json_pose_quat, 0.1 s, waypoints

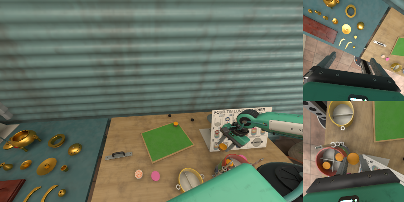R 292 -509 202, -3 18 -98, 100 10 -1, 37. L 548 402 502, 0 0 -100, 0 -100 0, 110. Base. Head -20 40. Camera 133 -30 788, 72 -26 -65, -34 -94 0
{"right": {"position": [0.292, -0.509, 0.202], "rotation": [0.070, -0.669, -0.737, -0.057], "gripper": 0.037}, "left": {"position": [0.548, 0.402, 0.502], "rotation": [0.000, 1.000, 0.000, -0.001], "gripper": 0.110}, "base": [0.000, 0.000, 0.000], "head": [-0.348, 0.699]}

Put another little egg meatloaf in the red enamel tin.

{"right": {"position": [0.233, -0.509, 0.225], "rotation": [0.086, -0.595, -0.797, -0.055], "gripper": 0.028}, "left": {"position": [0.548, 0.403, 0.502], "rotation": [0.000, 1.000, 0.000, 0.000]}, "head": [-0.331, 0.706]}
